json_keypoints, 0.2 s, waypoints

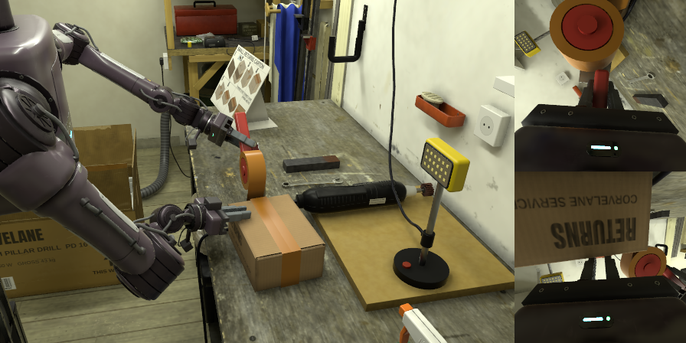R 497 113 116, 97 15 -21, -16 99 0, 15. L 582 314 204, 76 -49 -42, 2 67 -74, 22. Base. Camera 192 -799 765, 31 82 -48, 94 -34 1
{"right": {"points": [381.6, 94.4, 141.5, 500.2, 95.5, 116.1, 494.7, 130.1, 116.1]}, "left": {"points": [490.1, 372.3, 254.8, 582.1, 327.9, 188.6, 581.3, 299.6, 219.7]}, "base": [0.0, 0.0, 0.000]}

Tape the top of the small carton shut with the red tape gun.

{"right": {"points": [382.0, 92.2, 132.3, 499.4, 92.6, 102.1, 494.0, 127.1, 101.6]}, "left": {"points": [490.4, 342.9, 278.5, 582.0, 297.3, 215.0, 581.4, 281.8, 228.6]}, "base": [0.0, 0.1, 0.000]}
